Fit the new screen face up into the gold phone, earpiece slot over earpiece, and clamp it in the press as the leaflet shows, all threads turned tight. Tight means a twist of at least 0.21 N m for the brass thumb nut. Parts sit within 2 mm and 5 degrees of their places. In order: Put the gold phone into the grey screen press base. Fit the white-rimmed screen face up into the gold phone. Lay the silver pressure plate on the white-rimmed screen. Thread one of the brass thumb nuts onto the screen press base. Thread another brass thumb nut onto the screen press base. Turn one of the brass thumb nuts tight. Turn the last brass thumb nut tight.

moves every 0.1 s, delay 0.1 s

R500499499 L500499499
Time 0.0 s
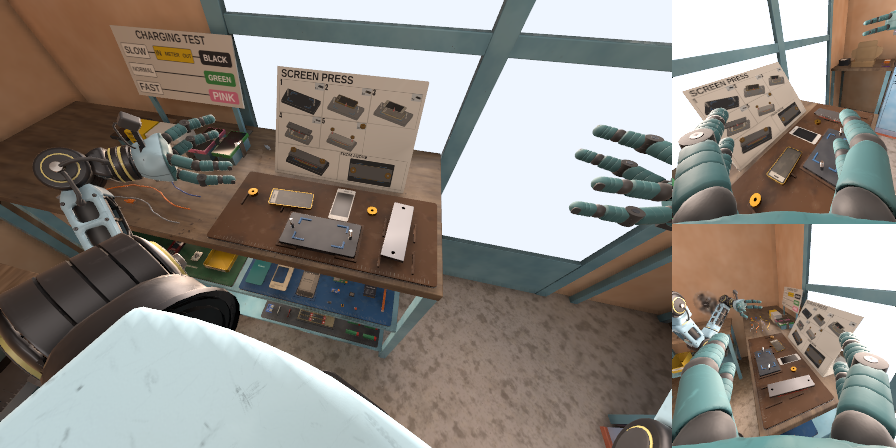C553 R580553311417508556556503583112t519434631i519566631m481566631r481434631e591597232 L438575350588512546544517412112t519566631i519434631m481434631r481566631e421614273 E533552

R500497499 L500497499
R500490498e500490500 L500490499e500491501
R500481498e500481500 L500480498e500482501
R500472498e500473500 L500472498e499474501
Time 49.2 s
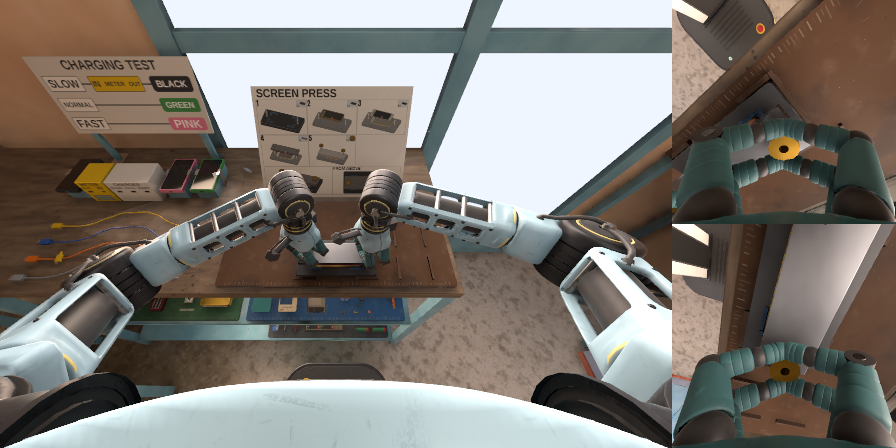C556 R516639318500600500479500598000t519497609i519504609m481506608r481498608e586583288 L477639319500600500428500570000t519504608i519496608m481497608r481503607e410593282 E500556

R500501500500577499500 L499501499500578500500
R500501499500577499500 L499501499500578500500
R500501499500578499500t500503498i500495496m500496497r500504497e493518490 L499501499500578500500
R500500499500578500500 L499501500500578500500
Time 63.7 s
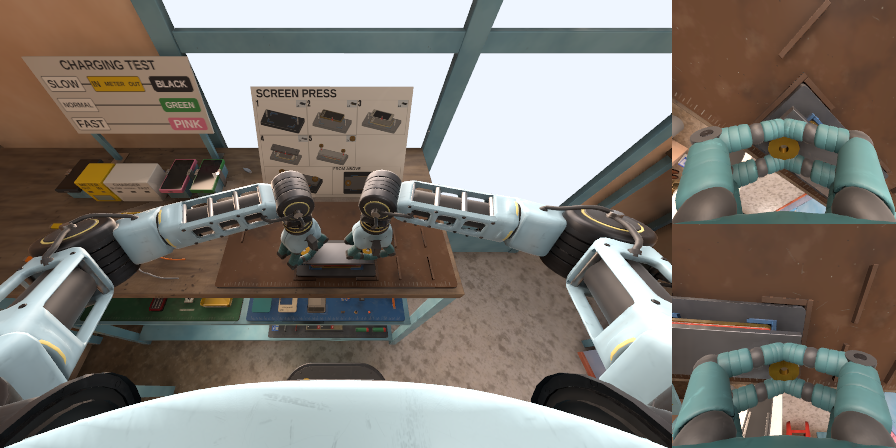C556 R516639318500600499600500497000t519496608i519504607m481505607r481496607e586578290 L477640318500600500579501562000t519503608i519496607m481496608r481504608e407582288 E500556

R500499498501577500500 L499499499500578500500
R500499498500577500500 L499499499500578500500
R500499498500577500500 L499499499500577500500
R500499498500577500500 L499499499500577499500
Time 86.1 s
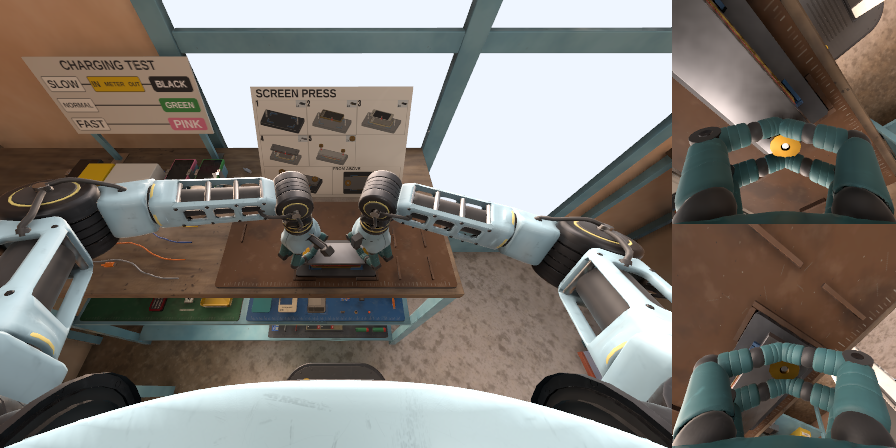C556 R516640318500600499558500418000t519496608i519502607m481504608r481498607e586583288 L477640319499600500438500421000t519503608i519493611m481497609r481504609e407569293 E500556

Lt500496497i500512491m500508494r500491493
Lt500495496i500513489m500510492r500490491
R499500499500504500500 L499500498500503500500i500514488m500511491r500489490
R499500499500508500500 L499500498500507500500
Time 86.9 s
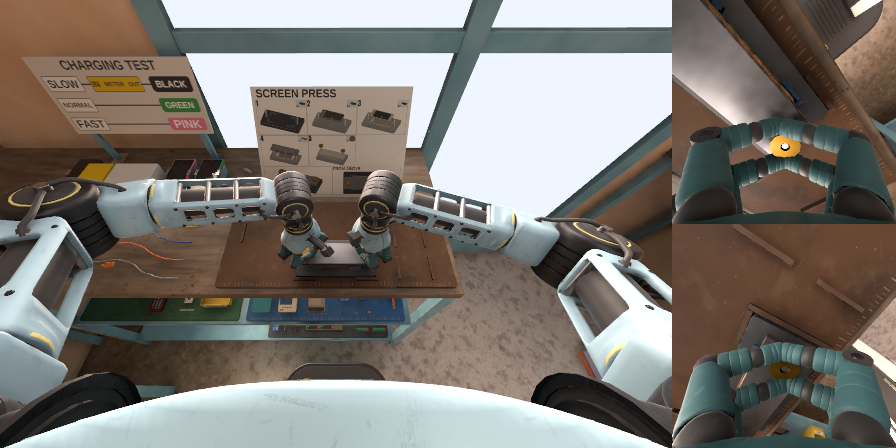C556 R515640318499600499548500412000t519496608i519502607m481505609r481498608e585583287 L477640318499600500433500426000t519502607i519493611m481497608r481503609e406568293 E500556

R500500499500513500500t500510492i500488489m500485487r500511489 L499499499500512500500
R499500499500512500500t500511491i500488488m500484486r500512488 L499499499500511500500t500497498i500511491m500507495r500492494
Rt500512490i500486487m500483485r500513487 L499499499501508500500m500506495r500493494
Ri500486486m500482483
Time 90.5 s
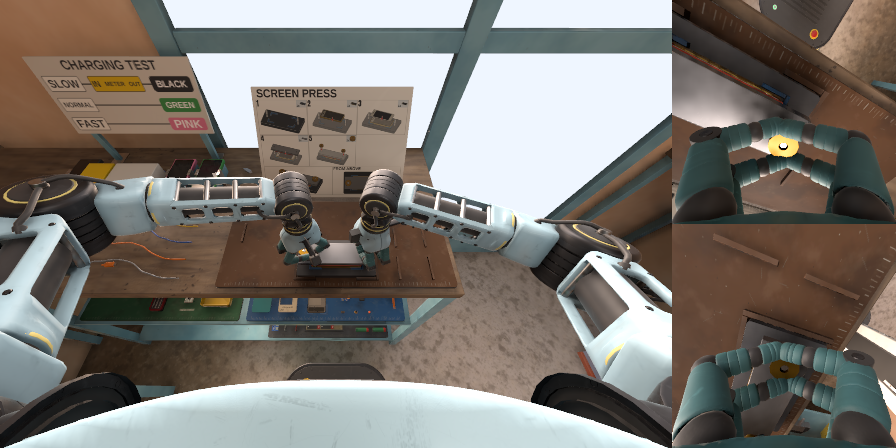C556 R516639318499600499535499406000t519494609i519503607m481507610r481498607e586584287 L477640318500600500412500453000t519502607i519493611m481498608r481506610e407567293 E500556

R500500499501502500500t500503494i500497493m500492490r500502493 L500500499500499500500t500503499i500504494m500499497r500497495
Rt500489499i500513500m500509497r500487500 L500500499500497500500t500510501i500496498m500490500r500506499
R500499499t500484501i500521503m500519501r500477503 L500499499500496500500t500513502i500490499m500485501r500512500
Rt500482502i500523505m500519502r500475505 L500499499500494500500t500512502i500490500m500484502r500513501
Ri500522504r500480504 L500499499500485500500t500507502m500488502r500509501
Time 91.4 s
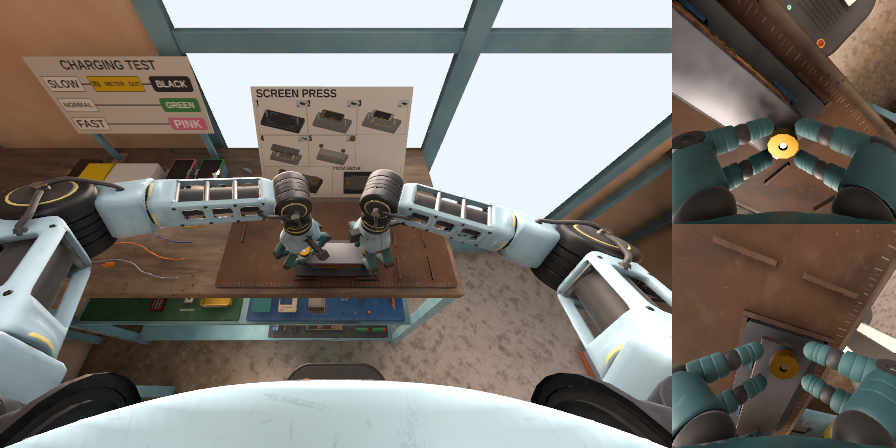C556 R516639318499600500533500406034t519475609i519525609m481525609r481475609e586584287 L477640318500600500430500429017t519517609i519483609m481482609r481518609e406568293 E500556

R515462506507500500500 L500500498501424500500t500499500i500501500
R530462513517500500500t500497502i500504502m500503502r500496502 L499500499501423500500t500499500i500501500r500499500
R544468519528500500500i500502501r500498501 L500499499501423500500i500501500m500501500r500499500
R554474523537501501500 L500499499500423500500r500499500
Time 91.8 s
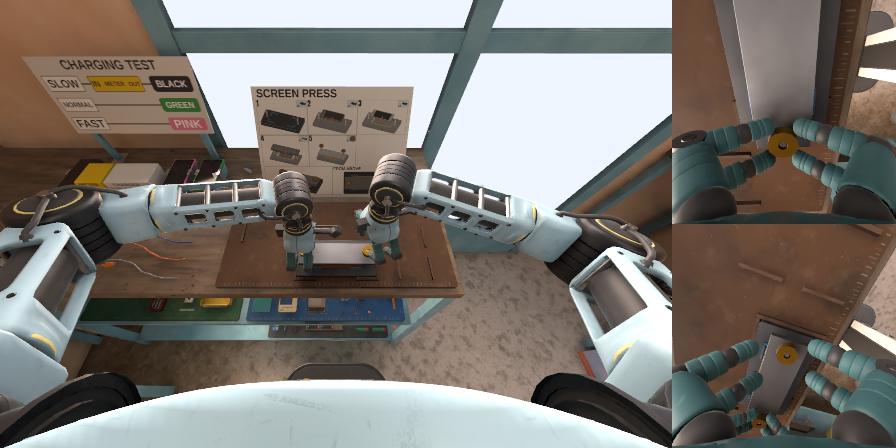C556 R519629320499600504533504406044t519470614i519530614m481530614r481470614e591579286 L476640318499600499496499400015t519515609i519484609m481484609r481516609e406572292 E500556

R557476523541501502500t500501500i500501500r500499500 L500499498500426500500i500501500m500501500
R556477523540500502500t500501500 L500500499500438500500t500499500m500501500r500499500
R551478521535500501500t500501500 L500500499501454500500
R540482517526499500500t500499500 L499500499500474500500
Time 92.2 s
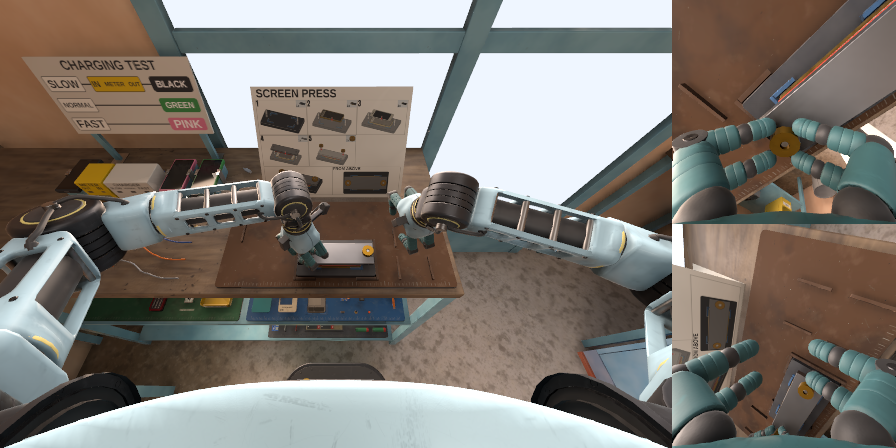C556 R536620329497590544531542415044t519470614i519530614m481530614r481470614e609573272 L476640318500600499574499433013t519515609i519485609m481485609r481515609e406575290 E500556

R529487512517500500500t500499500 L499500499500490500500t500495500i500505500m500505500r500495500
R516493507509500500500 L499500500500499500500
R507497503 L499500500500502500500t500497500i500505500m500505500r500495500
Lt500502500i500505500m500505500r500495500
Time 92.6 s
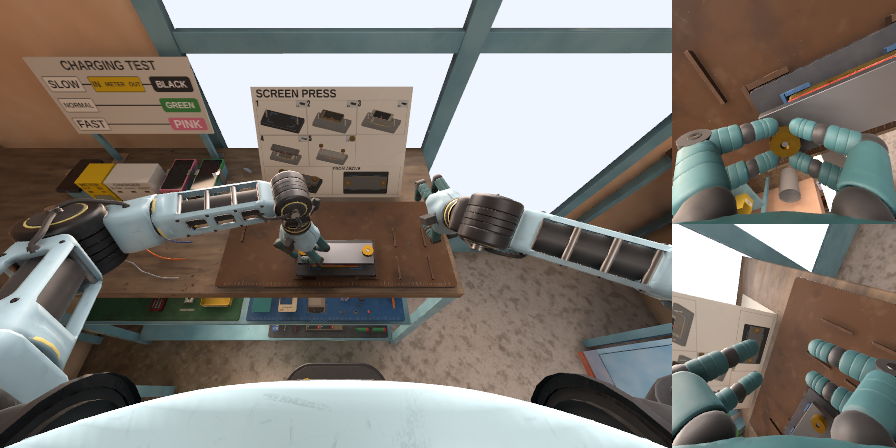C556 R549614336496573568531566431045t519470614i519530614m481530614r481470614e617567260 L476640318500600499591500458007t519511609i519488609m481488609r481512609e406576290 E500556

Li500499500m500505500r500495500
L499499499501501500500i500499500m500505500r500495500
Lt500498499i500502499m500500499r500500499
Lt500496498i500505497m500502497r500498497
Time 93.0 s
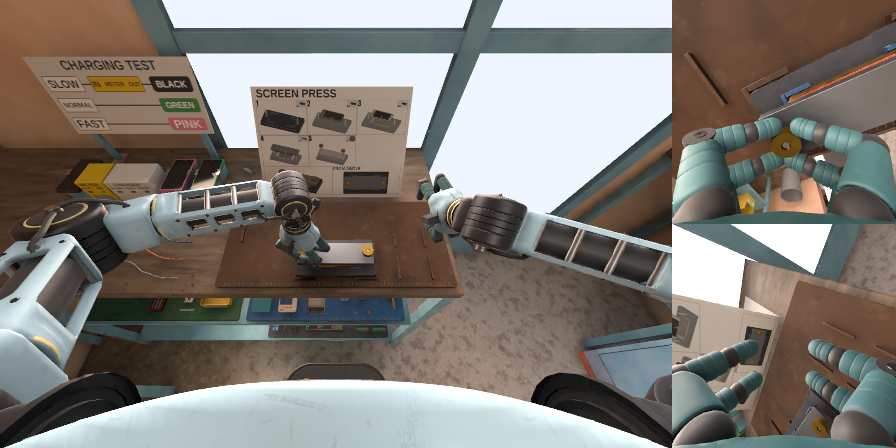C556 R550614336496572569531567432045t519470614i519530614m481530614r481470614e618567259 L476640318500600499590500457007t519513609i519490609m481493609r481507609e406576290 E500556

L500500499500500500500
L500500499500502500500t500496497i500507496m500505496r500495496
L500499499500506500500t500494496i500510493m500508494r500492493
L499499498500512500500t500492495i500512491m500510492r500490492
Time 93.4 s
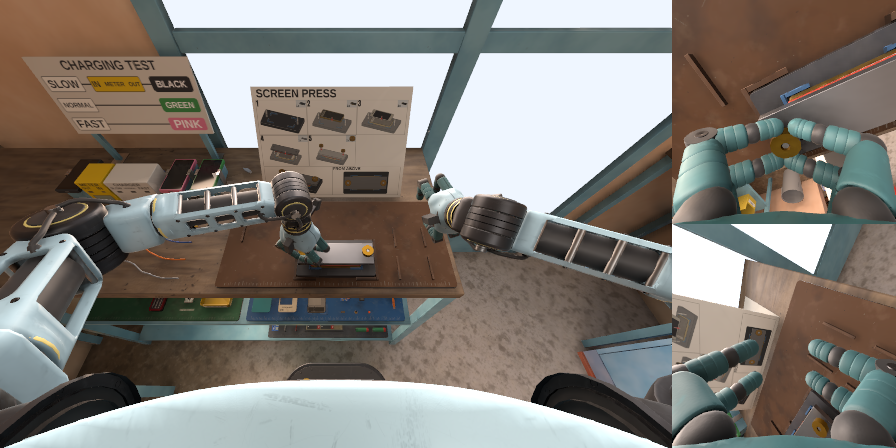C556 R550614336496572569531566432045t519470614i519530614m481530614r481470614e618567259 L476640318500600499590500456002t519511608i519492608m481494608r481507608e406576290 E500556

L499499498500518500500r500490492
L499498498500522500500t500494495i500509492m500510491r500489491
L499498498500524500500t500493494i500510491m500512489r500488489
L499499498500524500500t500492493i500511489m500513488r500487488
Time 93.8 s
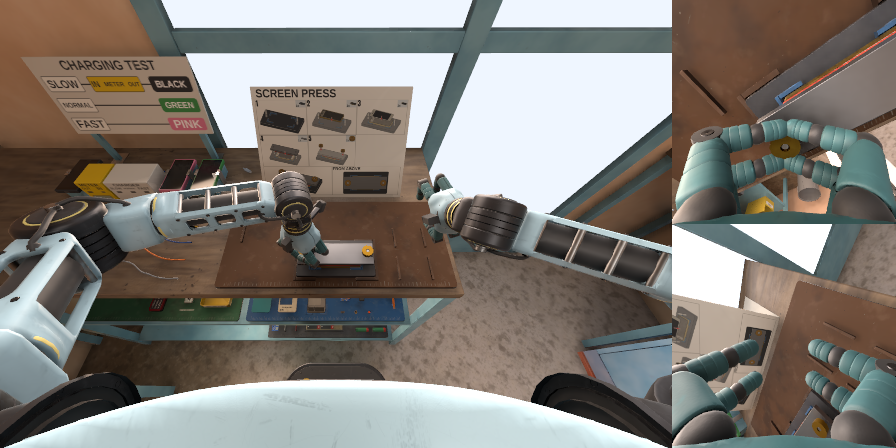C556 R550614336496572569531566432045t519470614i519530614m481530614r481470614e617567259 L476640318499600499583500444000t519508607i519497606m481495607r481506607e406575290 E500556

L499499498500524500500t500492494i500511491m500514488r500486488
L499498497500524500500t500492495m500512490
L499498497500525500500i500512491r500486489
L499499499500498500500i500513490m500513489r500484488
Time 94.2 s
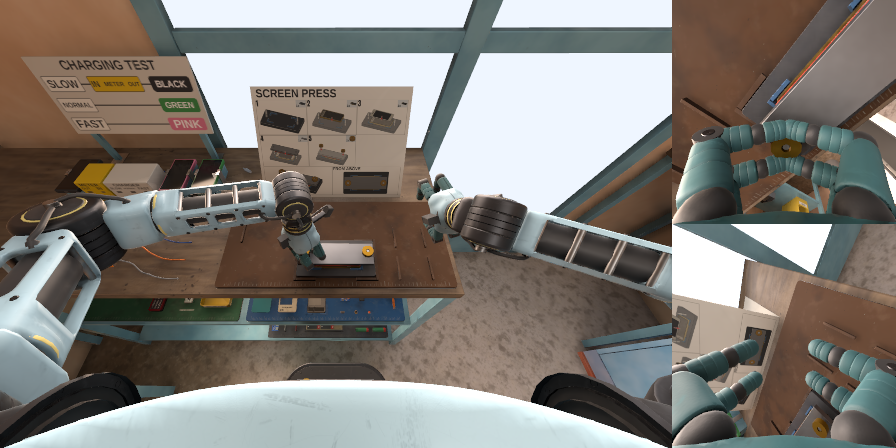C556 R550614336496572569531566432045t519470614i519530614m481530614r481470614e618567259 L476640318499600500562500422000t519504606i519498605m481498606r481505606e406574291 E500556

Lt500493494i500514489
Lr500483486
hold
Lt500492493m500514487
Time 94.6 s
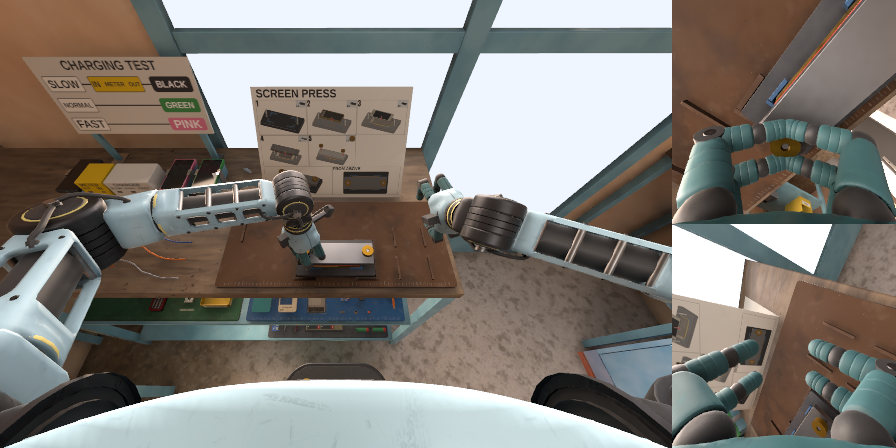C556 R550614336496572569531567432045t519470614i519530614m481530614r481470614e617567259 L476640319499600499563500423000t519505607i519498606m481498607r481505607e406574291 E500556

hold
L499500499500503500500
L499500499500506500500
L499500499501508500500i500514488
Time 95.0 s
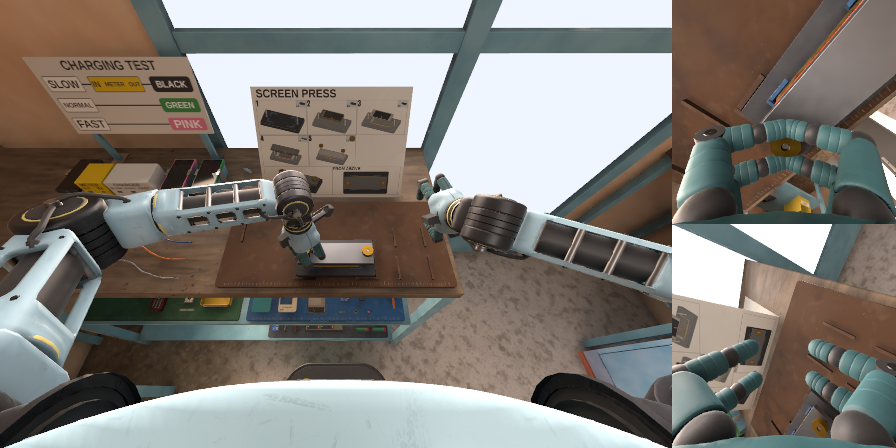C556 R550614336496572569531567432045t519470614i519530614m481530614r481470614e617567259 L476640319499600499563500422000t519505607i519498606m481498607r481505607e406574291 E500556

L499500499501509500500i500514488
L499501499500510500500r500483485
L499501499500510500500
hold
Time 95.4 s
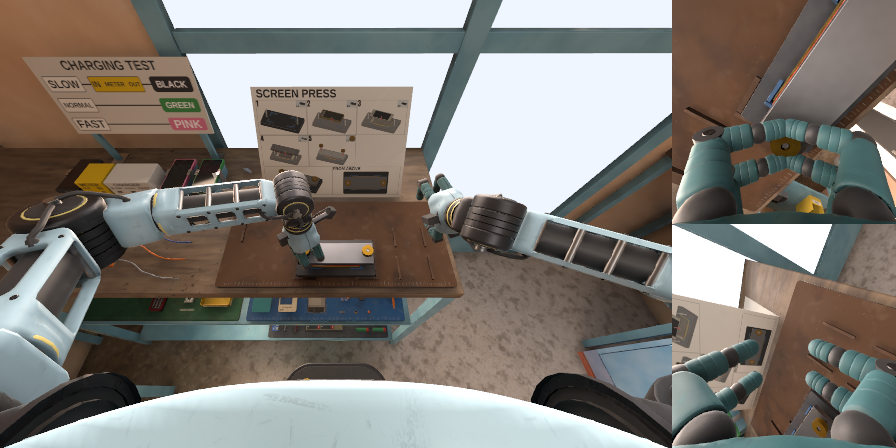C556 R550614336496572569531567432045t519470614i519530614m481530614r481470614e617567259 L476640319499600500555501416000t519505607i519497607m481498607r481506609e406574291 E500556

L499501499500504499500
Lr500481483
hold
L499501498500501500500i500516486
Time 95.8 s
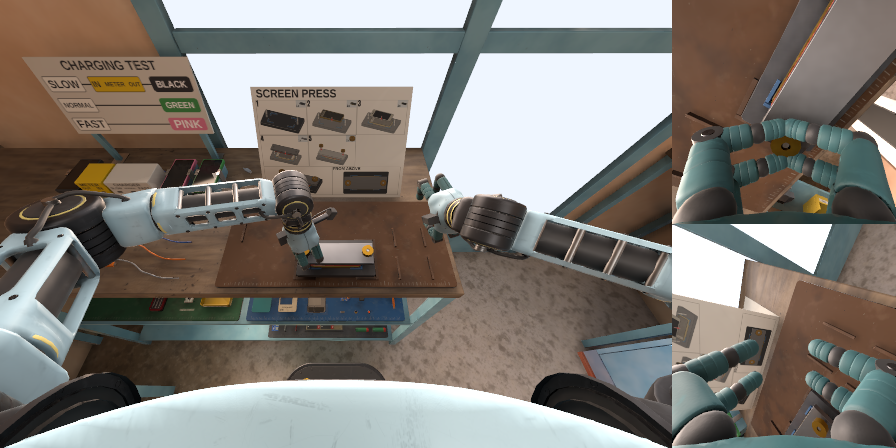C556 R550614336496572569531567432045t519470614i519530614m481530614r481470614e617567259 L476640319499600500551500414000t519506607i519496607m481498607r481507610e406573291 E500556

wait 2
L499501498500505500500
L499501498500509500500
L499501498500512500500
L500501498500512500500
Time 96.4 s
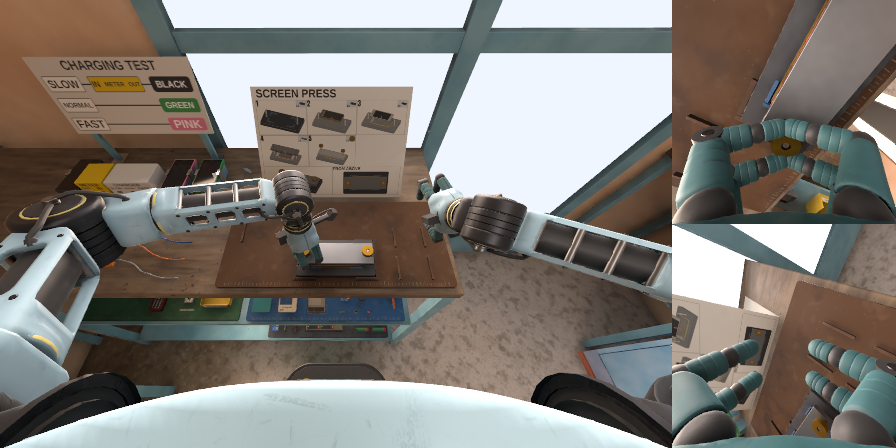C556 R550614336496572569531567432045t519470614i519530614m481530614r481470614e617567259 L476640319499600500548500412000t519506607i519496607m481498607r481507610e406573291 E500556

L500501497500513499500
L500501497500513499500
L500501497501513499500
L500501497501513500500
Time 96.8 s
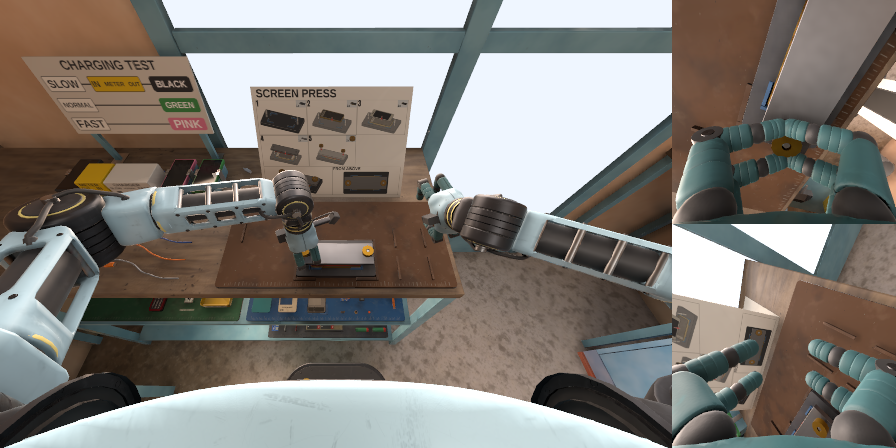C556 R550614336496572569531566432045t519470614i519530614m481530614r481470614e618567259 L476640319499600499535500407000t519506607i519496607m481498607r481507610e406573291 E500556

L499501497500513500500
L499501498500513500500
L499501498500513500500
L499500498500512500500
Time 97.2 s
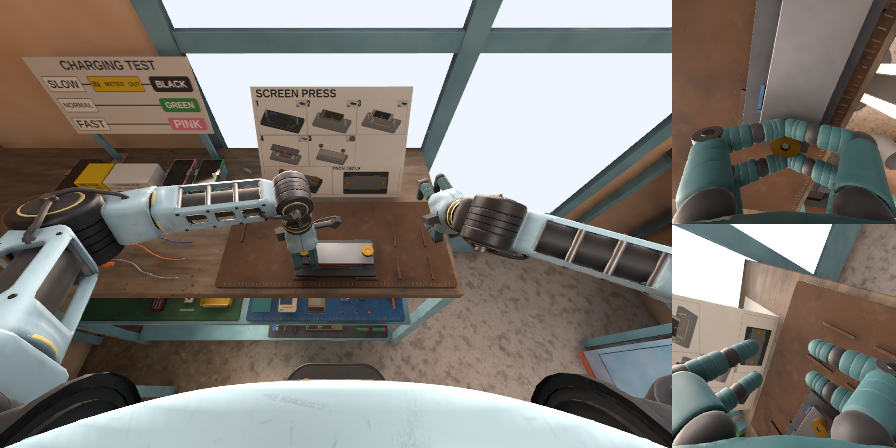C556 R550614336496572569531567432045t519470614i519530614m481530614r481470614e617567259 L476640319499600500522500402000t519506607i519496607m481498607r481507610e406572292 E500556

hold
L499500499500505500500
L499500499i500514488
hold
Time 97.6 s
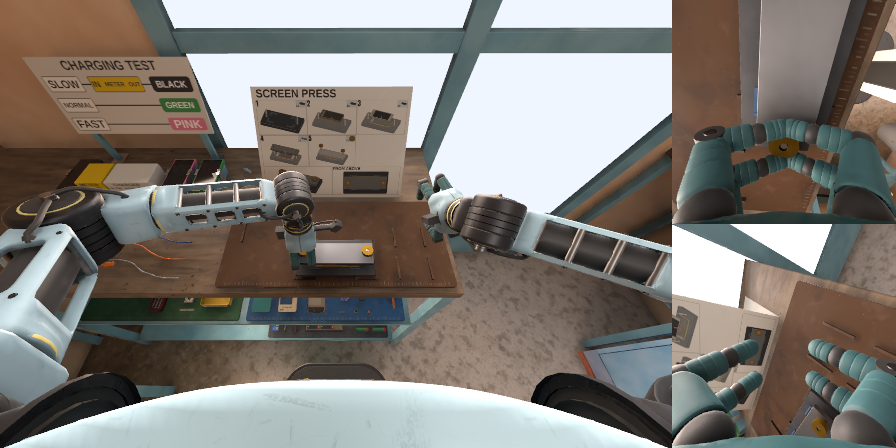C556 R550614336496572569531567432045t519470614i519530614m481530614r481470614e617567259 L476640319499600500512500401000t519505607i519498607m481498607r481507610e406572292 E500556

hold
Lt500493494i500511490m500512489r500484485
Lt500503498i500499497m500500496r500496493
Lt500510501i500485502m500485501r500511499
L499499499t500515503i500484503m500484502r500516500
Lt500514503i500479503m500481503
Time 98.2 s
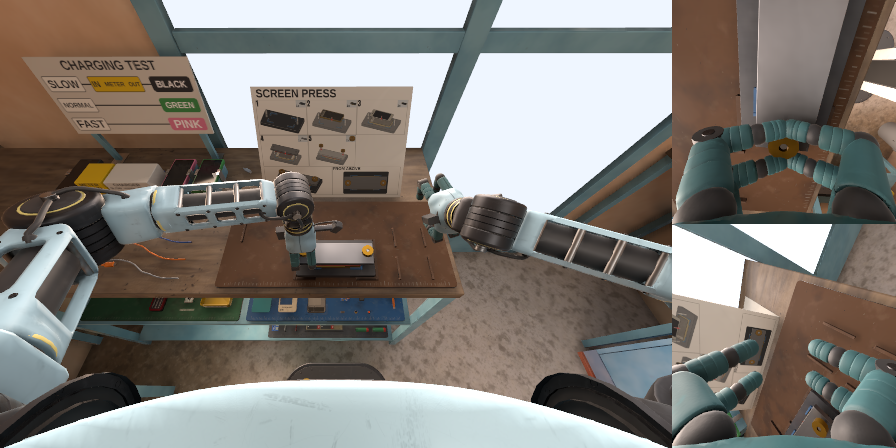C556 R550614336496572569531567432045t519470614i519530614m481530614r481470614e617567259 L476640318499600500511500401000t519508606i519495606m481496606r481509608e406572292 E500556

Lt500511502i500482502m500486502
Lt500505500i500491501m500493501r500504500
Li500499500
hold
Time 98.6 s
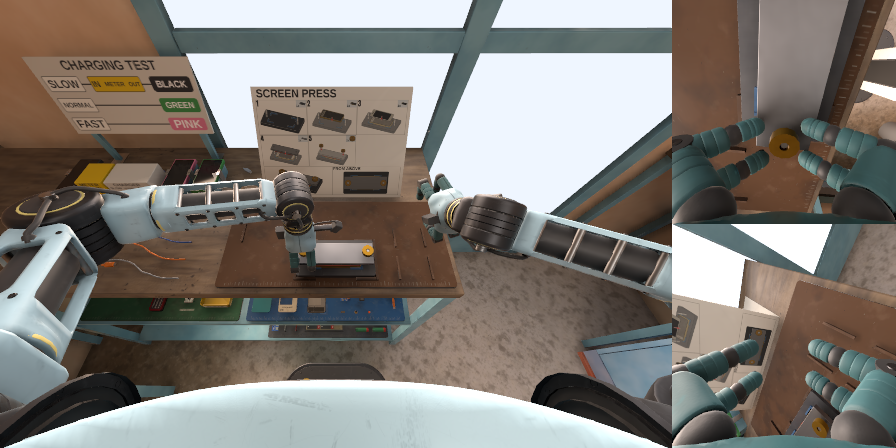C556 R550614336496572569531566432045t519470614i519530614m481530614r481470614e618567259 L476640318499600500511500401032t519523609i519475609m481477609r481523609e406572292 E500556

hold
L499499499
hold
L499495499
L500489499
L497478500501500500500t500507505i500493505m500493505r500507505
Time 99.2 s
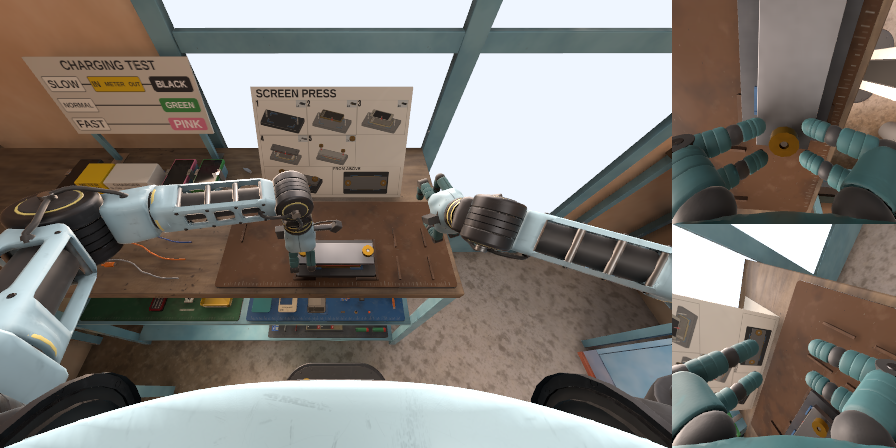C556 R550614336496572569531566432045t519470614i519530614m481530614r481470614e618567259 L476639318499600500511500401030t519523609i519476609m481477609r481523609e406571292 E500556

L492465503503500499500
L479460509510500499500
L464464515521500499500
L451470521531500498500
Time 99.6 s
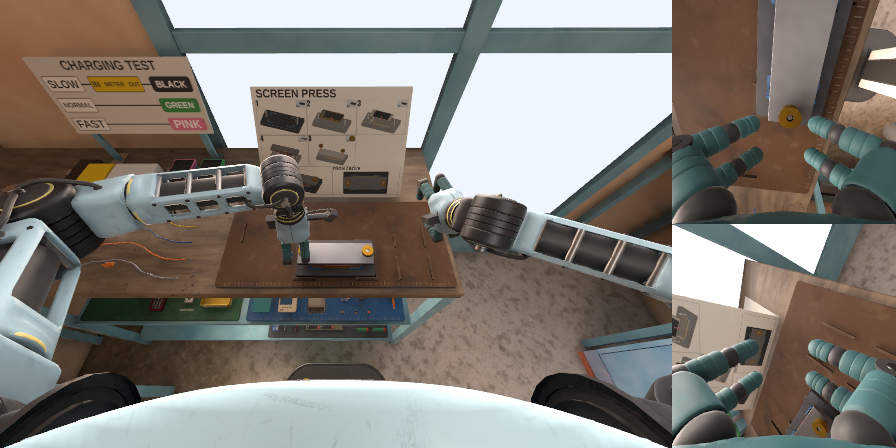C556 R550614336496572569531567432045t519470614i519530614m481530614r481470614e617567259 L474630320500600504511504401043t519529614i519471614m481471614r481529614e402567291 E500556

L444474523539500498500
L443476524541500497500
L445477523540500498500
L453480520532500498500
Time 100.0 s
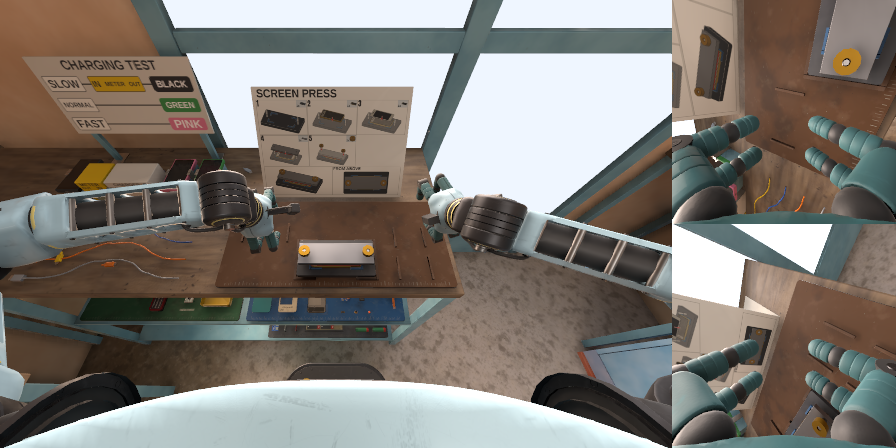C556 R550614336496572569531567432045t519470614i519530614m481530614r481470614e618567259 L455620330503588548512547413044t519530614i519470614m481470614r481530614e385562278 E500556

L463484515523500499500
L476490510514500500500
L487495505507500500500
hold
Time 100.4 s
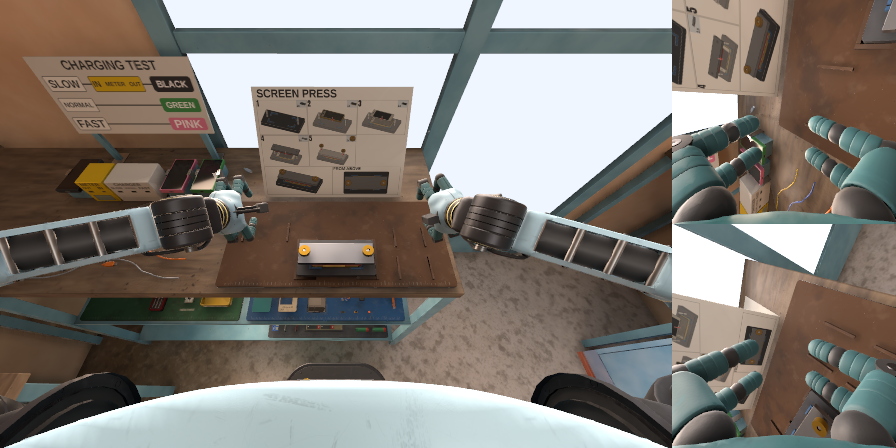C556 R550614336496572569531567432045t519470614i519530614m481530614r481470614e618567260 L443614335504573569512568428044t519530614i519470614m481470614r481530614e375560262 E500556

hold
hold
hold
hold
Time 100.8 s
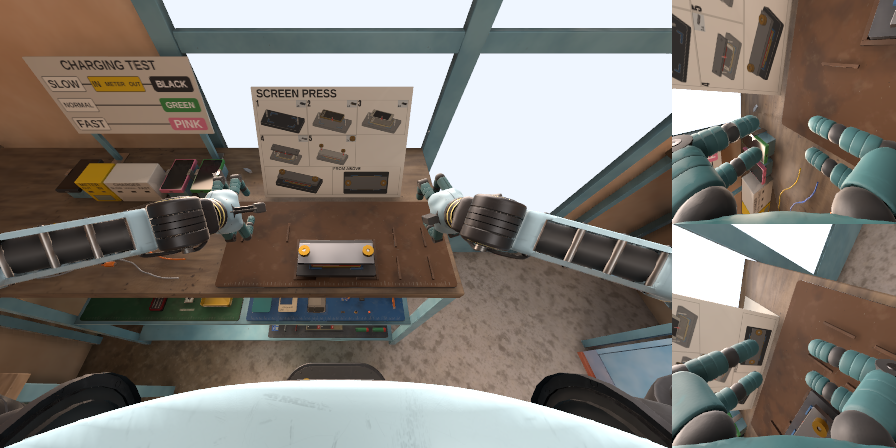C556 R550614336496572569531566432045t519470614i519530614m481530614r481470614e618567260 L442614336504572570512569428044t519530614i519470614m481470614r481530614e375560261 E500556

hold
hold
hold
hold
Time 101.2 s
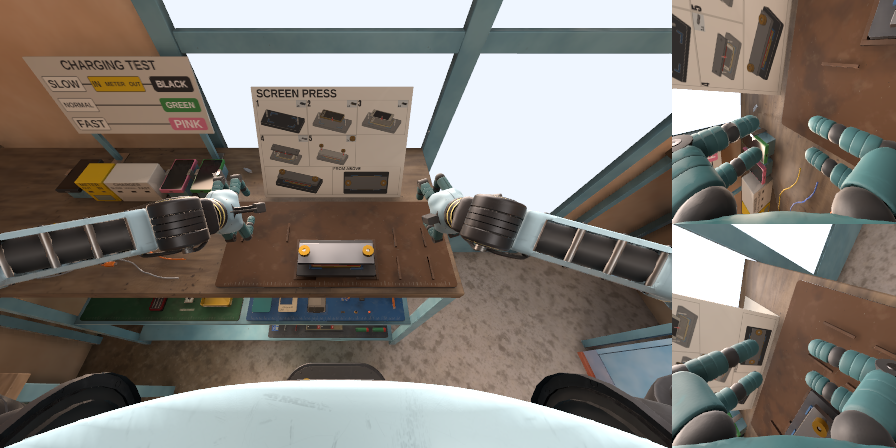C556 R550614336496572569531566432045t519470614i519530614m481530614r481470614e618567260 L442614336504572570512569428044t519530614i519470614m481470614r481530614e375560261 E500556

done
